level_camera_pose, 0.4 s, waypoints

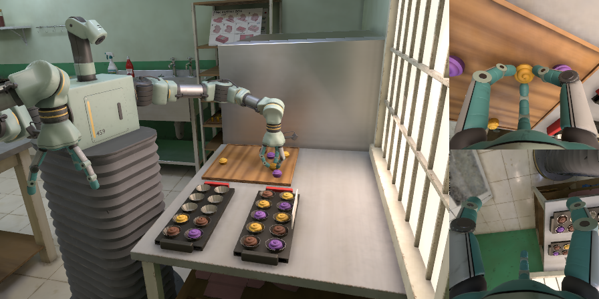R -398 344 757, 0 100 0, 81 0 59, 142, tips 0 -82 147, 71 41 147, -71 41 147. L 181 587 1352, 0 100 0, 57 0 -82, 33, tips 0 24 146, 21 -12 146, -21 -12 146. Base. Camera 623, -2 35 94, 100 5 0
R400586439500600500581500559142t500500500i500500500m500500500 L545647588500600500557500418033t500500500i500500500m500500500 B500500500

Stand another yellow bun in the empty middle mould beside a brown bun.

R400586439500600500580500560142 L545643588500600500558500419018t500497499i496503498m504503498 B499500500
